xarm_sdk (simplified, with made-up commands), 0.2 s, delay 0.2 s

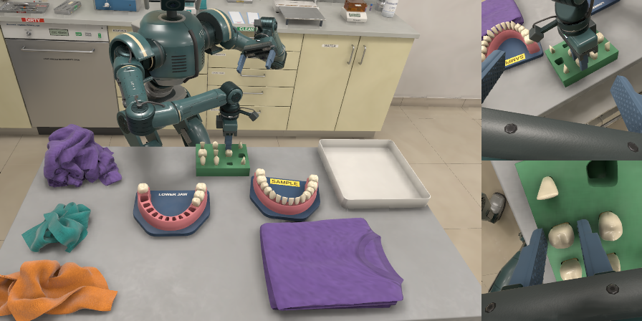R 424 -111 54, 1 1 -100, 70 -72 0, 33. L 372 73 275, 36 -82 -44, -90 -18 -39, 110. Base. Camera 1112 -986 870, -45 64 -62, 77 63 8
right.set_servo_cartesian([424.4, -111.2, 53.8, -180.0, -0.6, 44.3])
right.set_gripper_position(252)
left.set_servo_cartesian([371.9, 72.8, 275.5, -138.3, -53.6, -114.2])
left.set_gripper_position(850)
base.move(0.0, 0.0, 0.0)

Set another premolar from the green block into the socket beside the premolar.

right.set_servo_cartesian([424.5, -111.3, 53.5, -180.0, -0.6, 44.3])
right.set_gripper_position(0)
base.move(0.1, -0.1, 0.0)
